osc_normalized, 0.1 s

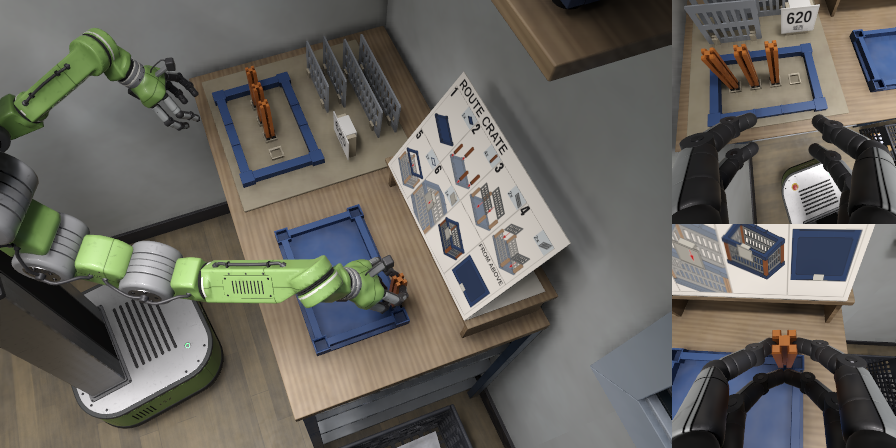R 631 -501 164, 64 -6 -77, -9 -100 0, 16, tips 19 -15 146, 18 17 146, -18 5 141, -18 -5 141. L 445 114 203, 53 -19 -83, -34 -94 0, 59, tips 18 37 147, 18 -37 147, -18 -37 147, -18 37 147. Base. Camera 328 -838 1268, 22 42 -88, 87 -49 -2

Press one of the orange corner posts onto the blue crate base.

[0.001, -0.029, -0.039, 0.000, 0.001, -0.021, 0.98, 0.000, 0.000, 0.000, 0.000, 0.000, 0.000, 0.000, 0.000, 0.000, 0.000, 0.000, 0.000, 0.001, -0.002, 0.000, 0.000, 0.000, 0.000, 0.06, 0.000, 0.000, 0.000, 0.000, 0.000, 0.000, 0.000, 0.000, 0.000, 0.000, 0.000, 0.000, 0.000, 0.000, 0.000]
